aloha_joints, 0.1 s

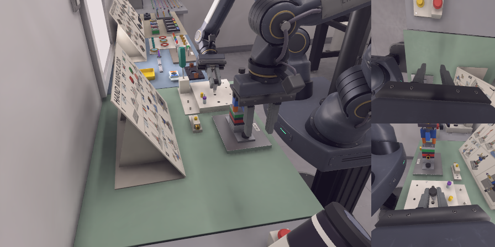R joints 10 28 -23 117 45 70 21, 354 -184 860, -1 85 -52, 99 7 10, 18. L joints -14 4 -19 103 -20 73 -89, 379 305 984, 0 0 -100, 100 0 0, 36. Torso joints 430. Base. Camera 587 753 1323, -10 -82 -56, -99 14 -4
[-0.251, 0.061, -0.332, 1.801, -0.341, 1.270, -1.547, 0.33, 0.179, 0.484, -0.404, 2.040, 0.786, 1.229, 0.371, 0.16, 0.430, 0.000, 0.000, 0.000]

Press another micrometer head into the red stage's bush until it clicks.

[-0.251, 0.062, -0.333, 1.801, -0.341, 1.270, -1.547, 0.33, 0.165, 0.433, -0.341, 2.087, 0.762, 1.134, 0.103, 0.00, 0.430, 0.000, 0.000, 0.000]
